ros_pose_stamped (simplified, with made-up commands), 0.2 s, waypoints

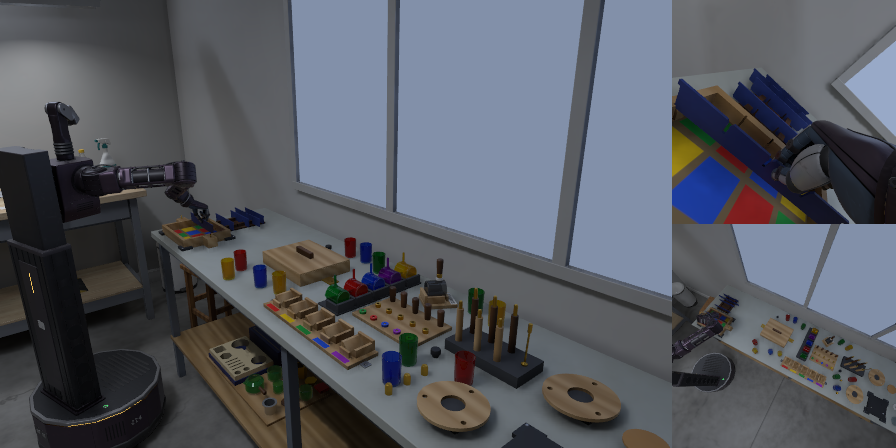R 510 -197 71, 12 -3 -99, 93 -34 12, 0, tips 13 34 104, 20 43 106, 5 43 105, -8 33 50, -16 31 48. Base. Camera -908 -1891 732, 79 53 -31, 55 -83 -2
pose: {position: {x: 0.5098, y: -0.1971, z: 0.0714}, orientation: {x: 0.817, y: 0.573, z: 0.039, w: 0.046}}
gripper: {position: 0.0000}
thumb: {thumb_x: 0.0127, thumb_y: 0.0343, thumb_z: 0.1038}
index: {index_x: 0.0200, index_y: 0.0431, index_z: 0.1056}
middle: {middle_x: 0.0054, middle_y: 0.0433, middle_z: 0.1054}
ring: {ring_x: -0.0081, ring_y: 0.0332, ring_z: 0.0498}
little: {little_x: -0.0163, little_y: 0.0306, little_z: 0.0477}
base: {forward: 0.0000, left: 0.0000, turn_left: 0.000}

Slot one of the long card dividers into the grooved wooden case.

pose: {position: {x: 0.5096, y: -0.1971, z: 0.0622}, orientation: {x: 0.817, y: 0.573, z: 0.039, w: 0.046}}
thumb: {thumb_x: 0.0189, thumb_y: 0.0702, thumb_z: 0.0796}
index: {index_x: 0.0138, index_y: 0.0219, index_z: 0.0940}
middle: {middle_x: 0.0033, middle_y: 0.0241, middle_z: 0.0924}
ring: {ring_x: -0.0082, ring_y: 0.0333, ring_z: 0.0492}
little: {little_x: -0.0156, little_y: 0.0307, little_z: 0.0482}
base: {forward: 0.0000, left: -0.0002, turn_left: 0.000}
